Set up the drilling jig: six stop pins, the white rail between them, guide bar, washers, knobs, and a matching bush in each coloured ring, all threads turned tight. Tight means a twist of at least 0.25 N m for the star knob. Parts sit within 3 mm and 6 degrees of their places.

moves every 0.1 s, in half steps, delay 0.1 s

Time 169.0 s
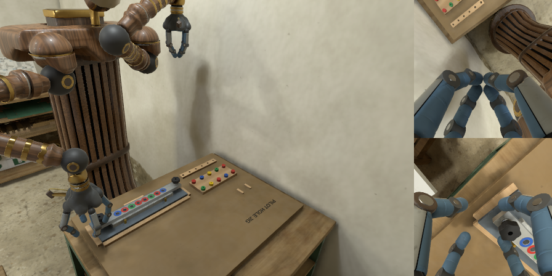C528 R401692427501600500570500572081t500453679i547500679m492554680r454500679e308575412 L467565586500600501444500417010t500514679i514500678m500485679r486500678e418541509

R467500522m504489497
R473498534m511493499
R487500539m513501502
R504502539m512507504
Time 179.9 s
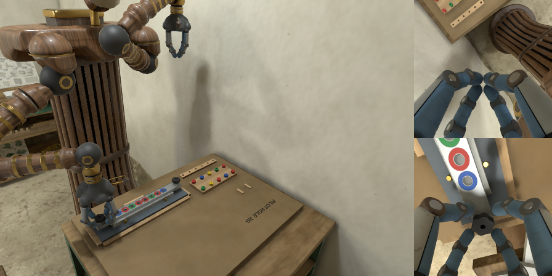C528 R408694440500600500476500403048t500466679i534500678m500534678r464500679e306628424 L467565586500600501444500417010t500514679i514500678m500485679r486500678e418541509

R500496503500400500500r501500500
R499498506502400499500
R500498503502402499500e510438476
R498498501500400500500
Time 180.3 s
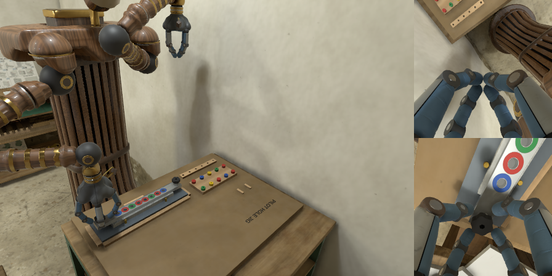C528 R408694440500600500552500414049t500466679i534500678m500534679r465500679e307614417 L467564586500600501444500417010t500514679i514500678m500485679r486500678e418541509

R500498503500400500500
R500498503500400500500e517440480
R500496503500400500500
R500496503500400500500
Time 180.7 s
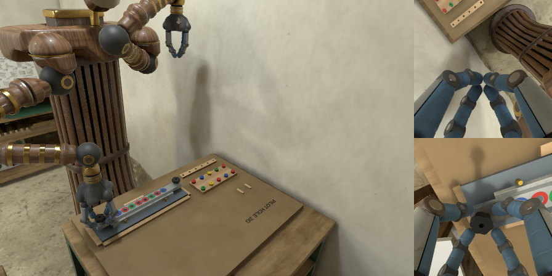C528 R408694440500600500597500476049t500466679i534500678m500534679r465500679e311600412 L467564586500600501444500417010t500514679i514500678m500485679r486500678e418541509

R500498503500420500500
R500498503500462500500
R500498503500492500500
R500498503500500500500
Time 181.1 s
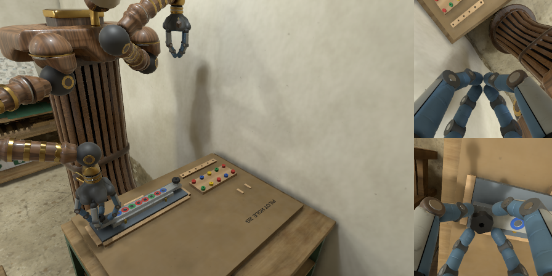C528 R408694440500600500598500522049t500466679i534500678m500534679r465500679e314591410 L467564586500600501444500417010t500514679i514500678m500485679r486500678e418541509

hold
Rt500504500i496500501m500495500r505500500
R501498502
R502498499500502500500t500505500i496500500m500494500r505500500
R500498500500504500500t500499500i494500500m500494500r505500500
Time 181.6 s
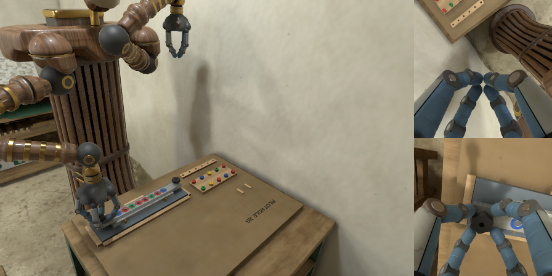C528 R408694440500600500598500521041t500469679i531500679m500530679r470500679e314591410 L467564586500600501444500417010t500514679i514500678m500485679r486500678e418541509

R500498503500506500500t500499500i494500500m500494500r505500500
R500498503500506500500m500494500r505500500
R500498503500506500500i500500499m500494499r501500499e500500500
R500498503500508500500t500511495i482501491m500483491r517500491e500500500
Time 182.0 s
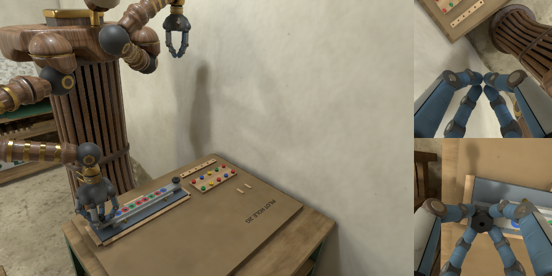C528 R408694440500600500598500517038t500468679i528499680m500525680r472500680e314592410 L467564586500600501444500417010t500514679i514500678m500485679r486500678e418541509

R500498503500518500500t500524488i465501479m500467478r534500479e498504501
R498498501498538501500t500525486i464501477m500465476r536500477
R498496501498544501500
R500496503499524498500t500525486i462502475m498464475r537497476
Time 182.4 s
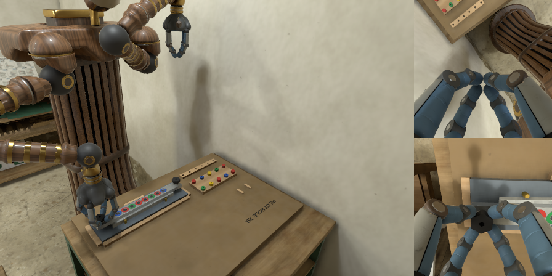C528 R408694440499600500600501493032t500471678i526499678m502523678r475503678e313595410 L467564586500600501444500417010t500514679i514500678m500485679r486500678e418540509

Rt500526484i460502472m498462472r539496473
Rt500527483i459502471m498461471
Rt500530481i455502467m498457467r543496468
Rm498457466r544496467
Rt500531480i454502465m498456465r545495466
R498492504
hold
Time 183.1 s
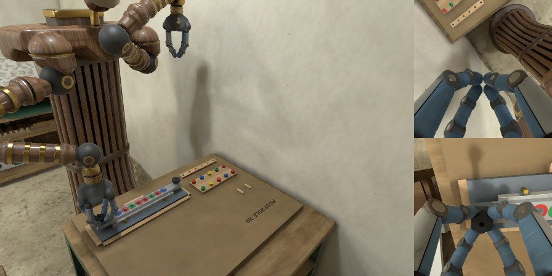C528 R408694440500600500600500491031t500472677i525499678m501522678r475503678e313595411 L467564586500600501444500417010t500514679i514500678m500485679r486500678e418540509

hold
hold
R498492504500534500500
R498492504500566500500
R500492503500576500500
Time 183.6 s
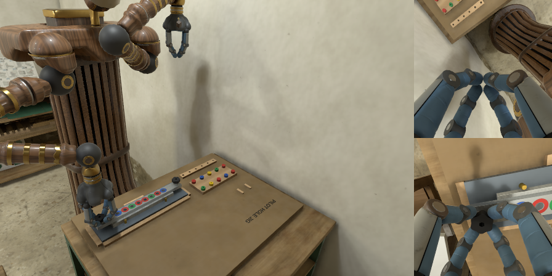C528 R408694440500600500594500466031t500471677i525499678m501522678r475503678e311600412 L467564586500600501444500417010t500514679i514500678m500485679r486500678e418540509

R501492504500572500500i454503465m498456465r545494465e491536511
R501492504500544500500
hold
hold
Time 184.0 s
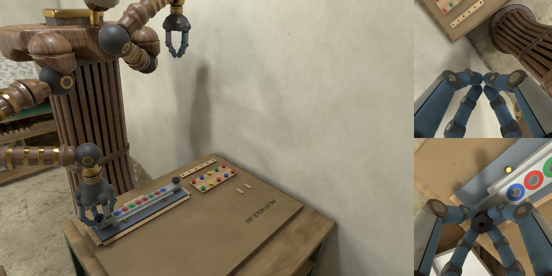C528 R408694439500600500577500436031t500471677i525499678m500522678r475502678e309605414 L467564586500600501444500417010t500514679i514500678m500485679r486500678e418540509

R501492504500532500500
R501492504500564500500
R501492504500576500500i455503466r546493465
R502492506499572498500e495540516
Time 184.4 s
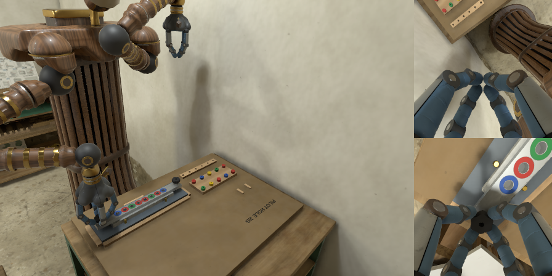C528 R408694439500600500553500415031t500471677i525500678m500522678r475502678e308610416 L467564586500600501444500417010t500514679i514500678m500485679r486500678e418540509

R502492506499542498500
R502492506500514500500
hold
hold
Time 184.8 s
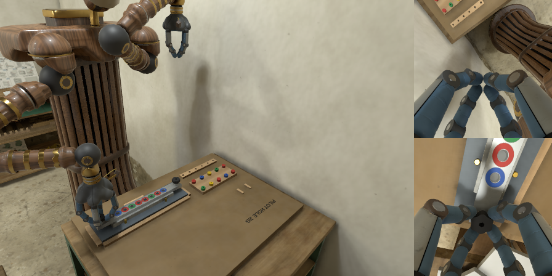C528 R408694439499600500528500404031t500472677i525500678m500522678r475502678e307615418 L467564586500600501444500417010t500514679i514500678m500485679r486500678e418540509

R503492508500532500500
R503492508500564500500r546492464
R503492508500574497500
R503492508499570498500e495542521
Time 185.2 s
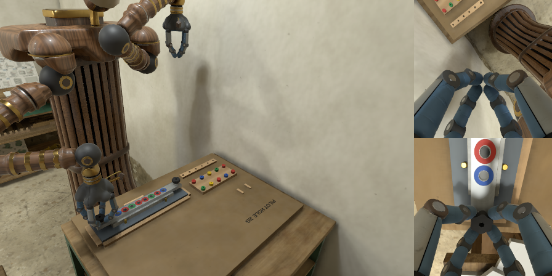C528 R407694439499600500497500400031t500472677i525500678m500522678r474502678e306620420 L467564586500600501444500417010t500514679i514500678m500485679r486500678e418540509

R505492506500544500500
hold
hold
hold
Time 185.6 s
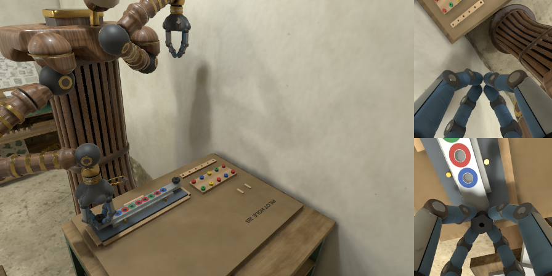C528 R407694439499600500470500405031t500472677i525500678m500523678r474502678e306626423 L467564586500600501444500417010t500514679i514500678m500485679r486500678e418540509

R505492506499532498500
R505492506499566498500e499518508
R505492506500576497500i455503466r546491464e501504502
R506492508502570499500e503516508
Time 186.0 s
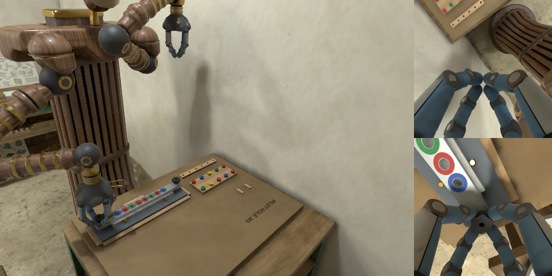C528 R407694439499600500441499419031t500472677i525500678m500523678r474502678e305629425 L467564586500600501444500417010t500514679i514500678m500485679r486500678e418540509

R508492507502544499500
hold
R506492505499502498500
hold
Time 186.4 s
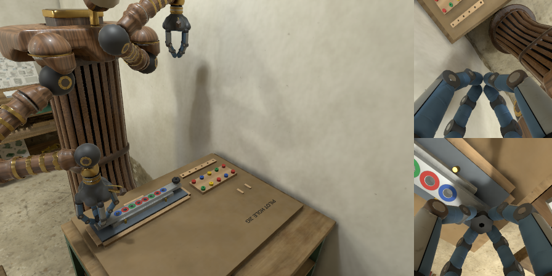C528 R407694439499600500421499438031t500472677i524501678m498523678r474502678e305632426 L467564586500600501444500417010t500514679i514500678m500485679r486500678e418540509

hold
hold
hold
Ri456501467m502456466
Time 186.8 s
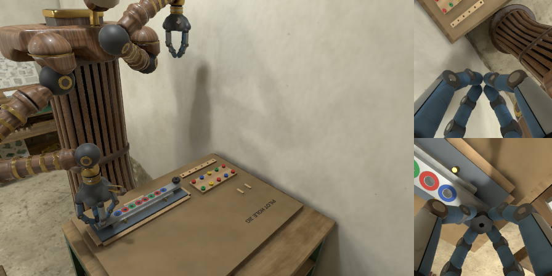C528 R407694439499600500421499438031t500472677i524502678m498523678r474502678e305632426 L467564586500600501444500417010t500514679i514500678m500485679r486500678e418540509

R508492507499504498500
R508492507499526498500
R506492505500542497500
R506492505500528497500
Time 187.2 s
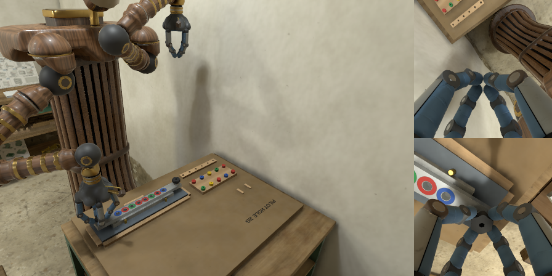C528 R407694439499600500414499450031t500472677i524501678m499523678r474502678e306634427 L467564586500600501444500417010t500514679i514500678m500485679r486500678e418540509

hold
hold
R508492504499496498500t500522488i467501479m500467478r536495477
R508492504499494498500t500507497i489500495m500489495r511498495
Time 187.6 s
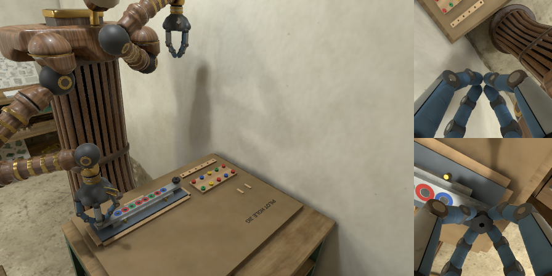C528 R407694439499600500410499456031t500472677i524501678m499523678r474502678e306636429 L467564586500600501444500417010t500514679i514500678m500485679r486500678e418540509

R506492505500494497500t500499500i501500500m501500500r500499500
R506492505500492497500t500498500m501500500r499499500
R505494504500492497500t500498500i501499500m500500499r499499500
R502496503500486500500t500497500i501499499m501499498r499499499e500484490
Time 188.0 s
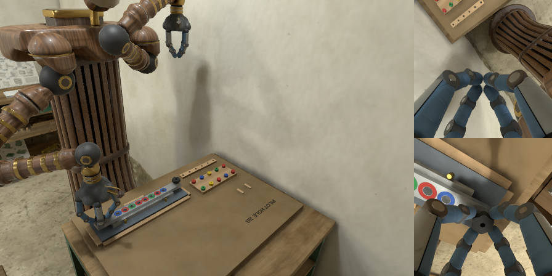C528 R408693440500600500412500452038t500471677i527502679m499528680r471503679e306636429 L467564586500600501444500417010t500514679i514500678m500485679r486500678e418540509

R502498503500452500500t500496501i506498500m501503498r495498499
R502498503500416500500t500496501i508498500m502507498r494498499
R500496503500402500500t500498501m503506498r495498500e503432463
R500498503500400500500i503500500m501504500r498499500
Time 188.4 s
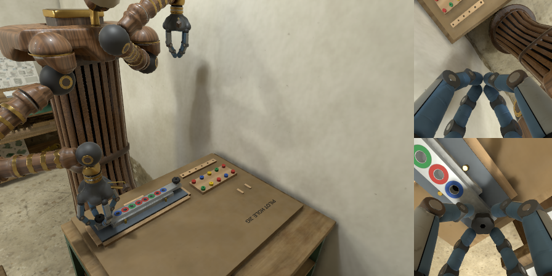C528 R408693440499600500442499419047t500466678i533500679m500533678r466501678e306629424 L467565586500600501444500417010t500514679i514500678m500485679r486500678e418540509

R498498501502400499500e503434470
R498498504502400499500t500499500
R500496503500402500500
R500496503500402500500e512438476
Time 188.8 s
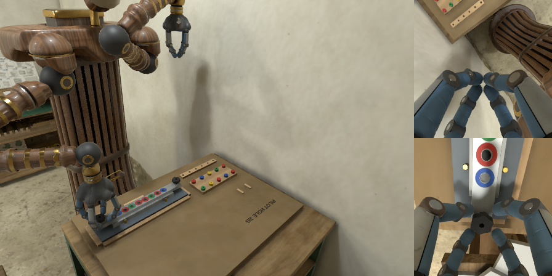C528 R408693440500600500516500401050t500466678i535500679m500535679r465500679e307614417 L467564586500600501444500417010t500514679i514500678m500485679r486500678e418541509

R500498503500402500500m500499500
R500498503500402500500
R500498503500402500500e517442483
R498496501500408500500
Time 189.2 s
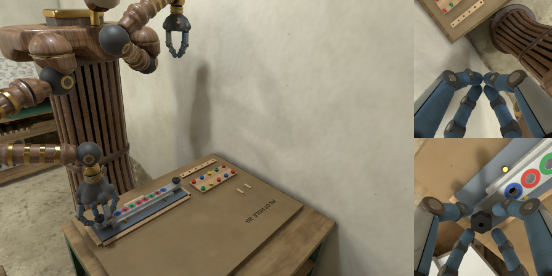C528 R408693440500600499585500448050t500465678i535500679m500535678r465500679e312597411 L467564586500600501444500417010t500514679i514500678m500485679r486500678e418541509

R498498501501444502500
R500498503500482500500
hold
hold
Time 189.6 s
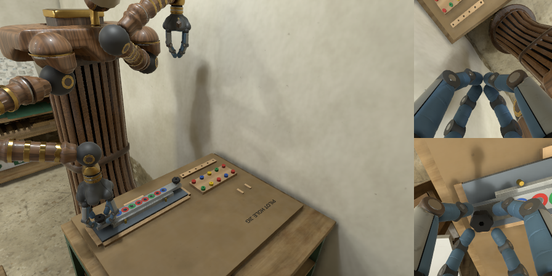C528 R408693440500600499596500471050t500465678i535500679m500535678r465500679e313593410 L467564586500600501444500417010t500514679i514500678m500485679r486500678e418541509

hold
hold
R500500503
hold
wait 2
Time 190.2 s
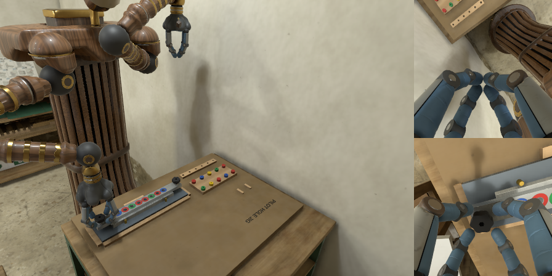C528 R408694440500600499596500471050t500465678i535500679m500535678r465500679e313593410 L467564586500600501444500417010t500514679i514500678m500485679r486500678e418540509

R498500501t500504500i495500500m500496500r504500500
hold
R497500502500502500500t500504500m500496500r504500500
R498498504500506500500t500504500i495500500m500496500r504500500
R500498503500508500500t500504500i495500500m500496500r504500500
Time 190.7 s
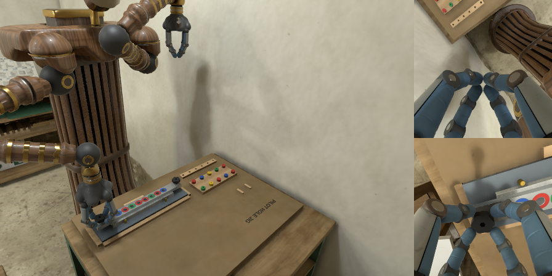C528 R408694440500600500595500469042t500469678i530500679m500531679r469500679e313594410 L467564586500600501444500417010t500514679i514500678m500485679r486500678e418540509

R501498502500506500500t500504500i495500500m500496500r504500500
R500498503500506500500t500499500i500499500m500495500r505500500
R500498503500510500500i500500499m500495500r505500500
R501498502500530500500t500502499i497500498m500499499r501499499
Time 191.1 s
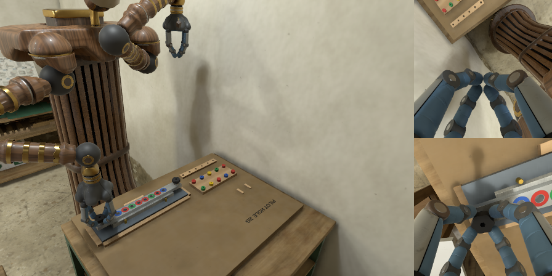C528 R408694440500600500593500464036t500471679i528500679m500527679r472501679e312594411 L467564586500600501444500417010t500514679i514500678m500485679r486500678e418540509

R500498503500546500500t500514494i479500490m499483490r518499490e495522506
R498500504500532500500t500526486i464500478m499468478r533499478
R500498503500512500500t500529482i458501471m499461472r540499471
Rt500531480i456501468m499458469r543498469
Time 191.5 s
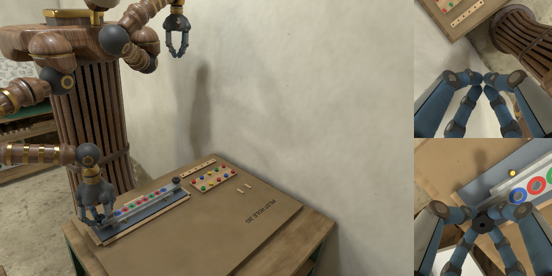C528 R408694440500600500582500443030t500474678i525499678m501524677r475502677e311598412 L467564586500600501444500417010t500514679i514500678m500485679r486500678e418540509

Rt500532479i454502466m498457467r544497467
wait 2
R500496503497538500500
R500496503497568500500
R500496503500548500500
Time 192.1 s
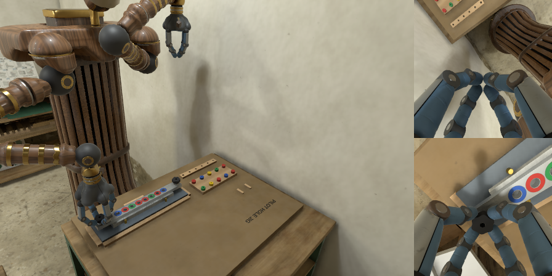C528 R408694440500600500575500433030t500474678i525499678m502523677r476502677e310600412 L467564586500600501444500417010t500514679i514500678m500485679r486500678e418540509

hold
Ri454504465m497457468r543496468
hold
R501496504498508501500
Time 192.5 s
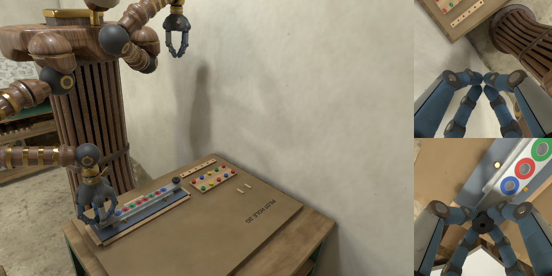C528 R408694440500600501559500419029t500474677i525499678m502524677r476502677e309604414 L467564586500600501444500417010t500514679i514500678m500485679r486500678e418540509

R500496503498536501500
R501496502499564498500e492532513
R501496502499576498500
R502496503498572501500i454505465m496457468r543495468
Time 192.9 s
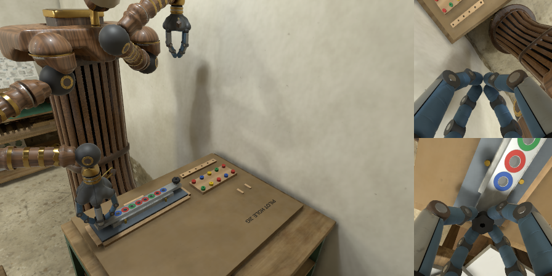C528 R408694440500600500537500407029t500474677i525499678m502524677r476502677e308608415 L467564586500600501444500417010t500514679i514500678m500485679r486500678e418540509

R502496503498546501500
hold
Ri454507465m493457468r542493469
hold
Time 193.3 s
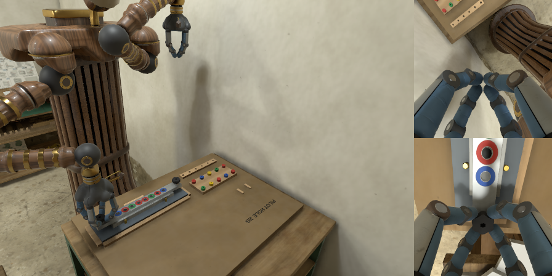C528 R407694440500600500505500400029t500474677i525498678m504524677r476504677e307615418 L467564586500600501444500417010t500514679i514500678m500485679r486500678e418540509

hold
Ri454508465m492457468r542492469
hold
hold
Ri454509464r542491469
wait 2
Ri454510464m491457468r542490469
R502496503500512500500
R502496503500536500500
R502496503500556500500i454511464m490457468r542489469e497530512
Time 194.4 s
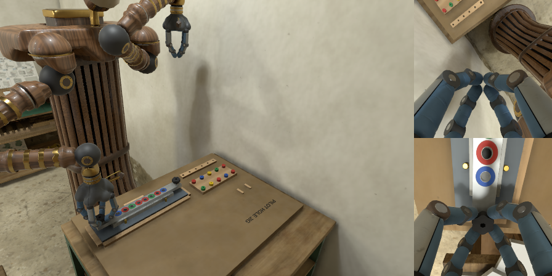C528 R407694440500600500503500400029t500475677i525498678m503524677r476504677e307615418 L467564586500600501444500417010t500514679i514500678m500485679r486500678e418540509

R501496502500542500500i454513464r542486468
Ri454516463m485457468r541482468
hold
Rt501532478i454519463m482457467r540479468
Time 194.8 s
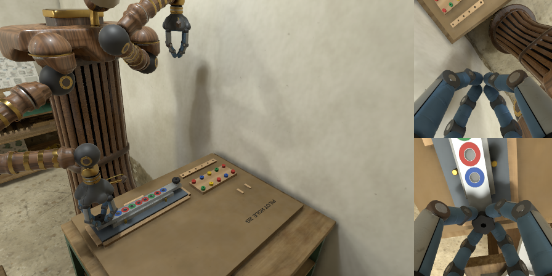C528 R407694440500600501480501402030t500474677i525495677m508524677r478508676e306619420 L467564586500600501444500417010t500514679i514500678m500485679r486500678e418540509

hold
Rt501532478i454520463m481457468r541478468
Rt501532478i454521463m480458468r541477467
Rt501532478r541476467
Rt502532479i454522463m479458468
Rt502532479i454523463r541475467
Rt502532478i454524462r541474466
Rt502532478m478458467r541473466
R503496500497508500500t501517491i470512482m492473485r526486484
R503496500497506500500t500500501i499500500m500499500r501500500
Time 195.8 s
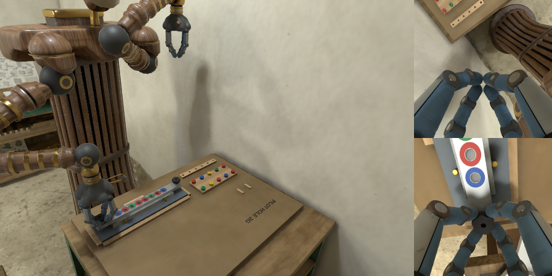C528 R407694440500600500482500402030t500474677i525495678m508524677r477508677e306618420 L467564586500600501444500417010t500514679i514500678m500485679r486500678e418541509

R503496500500504500500t500499500i501500500m500501500r499500500
R503496500500502500500t500499500i501501500m499501500r498500500
R503498500498498501500t500499498i501501499m499501499r499499499
R501498502498496501500t500499499i502501500m499502500r499499499
